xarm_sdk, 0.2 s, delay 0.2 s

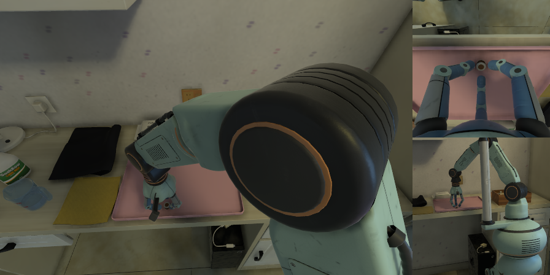R 337 322 38, 0 -1 -100, 50 86 -1, 29, tips 0 -22 146, 20 12 147, -20 12 147. Base. Head -3 46. Camera 57 206 617, 70 -3 -72, -5 -100 0
arm.set_servo_cartesian([337.4, 322.0, 37.9, -179.5, 0.0, 149.7])
arm.set_gripper_position(175)
arm.move_thumb(0.0, -22.1, 146.4)
arm.move_index(19.7, 11.7, 146.5)
arm.move_middle(-19.8, 11.5, 146.8)
base.move(0.0, 0.0, 0.0)
head.move(-2.8, 45.7)

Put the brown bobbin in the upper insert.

arm.set_servo_cartesian([338.6, 321.8, 29.5, -179.6, 0.0, 149.7])
arm.set_gripper_position(168)
arm.move_thumb(0.0, -19.6, 146.5)
arm.move_index(17.8, 10.3, 146.5)
arm.move_middle(-17.4, 10.0, 146.8)
base.move(0.1, 0.2, 0.0)
